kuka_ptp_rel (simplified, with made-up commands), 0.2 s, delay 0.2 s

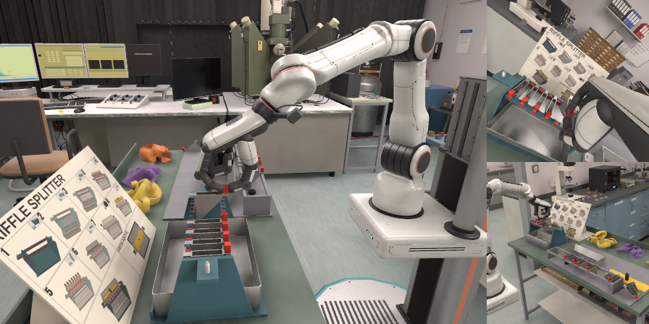R joints -31 8 99 -41 47 33, 630 280 196, 6 0 -100, 100 3 6, 0, tips 24 51 154, 26 78 157, 10 64 89, -14 61 80, -31 59 72. Torso joints 415. Base. Camera 610 928 509, -3 -94 -35, -100 3 1

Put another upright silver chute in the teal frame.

PTP_REL {A1 0.10, A2 0.86, A3 0.81, A4 -0.62, A5 -1.73, A6 1.81}
